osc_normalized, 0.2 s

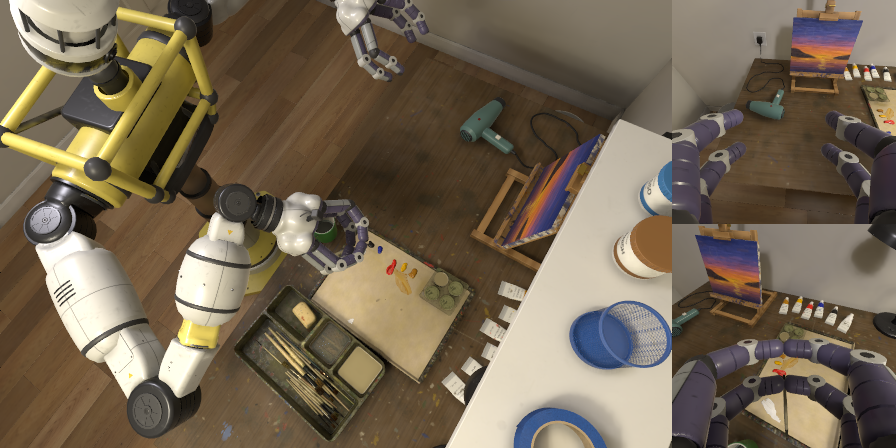R 732 -120 1074, 79 16 -59, 19 -98 -2, 0, tips 29 -12 210, 29 11 210, -29 11 210, -29 -11 209. L 658 459 1125, 78 -11 -61, -14 -99 0, 130, tips 29 78 235, 29 -78 235, -29 -78 235, -29 77 234. Camera 891 -404 2075, -22 29 -93, 93 36 -11

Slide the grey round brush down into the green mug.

[-0.201, 0.234, 0.054, 0.015, -0.097, 0.117, 1.00, 0.000, 0.000, 0.000, 0.000, 0.000, 0.000, 0.000, 0.000, 0.000, 0.000, 0.000, 0.000, 0.000, 0.000, 0.000, 0.000, 0.000, 0.000, -0.29, 0.000, 0.000, 0.000, 0.000, 0.000, 0.000, 0.000, 0.000, 0.000, 0.000, 0.000, 0.000]
